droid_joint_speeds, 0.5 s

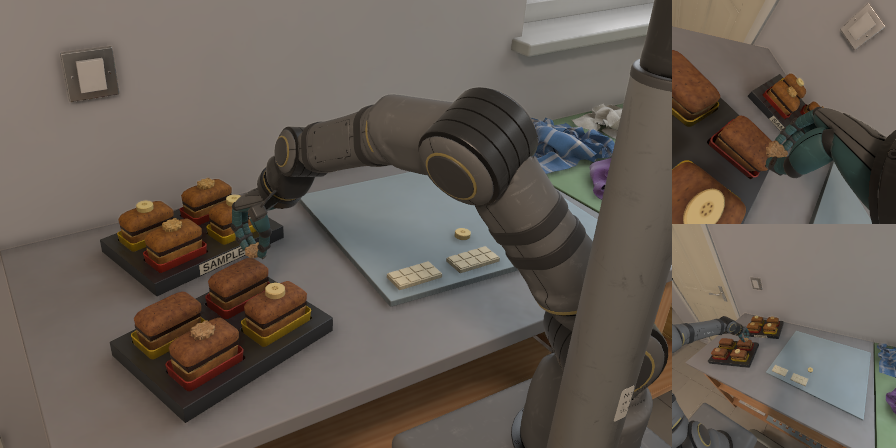R joints -64 31 -51 99 41 28 -22, 534 210 115, -1 -1 -100, 96 29 -1, 21, tips 13 22 105, 18 56 105, 3 56 106. Torso joints 534. Base. Camera -325 532 693, 76 -41 -51, -47 -88 1

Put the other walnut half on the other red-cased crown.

[-0.03, 0.11, 0.00, -0.06, 0.07, -0.01, 0.02, 0.93, 0.000, 0.000, 0.000, 0.000, 0.000, 0.000, 0.000, 0.000, 0.000, 0.000, 0.000, 0.000, 0.000]
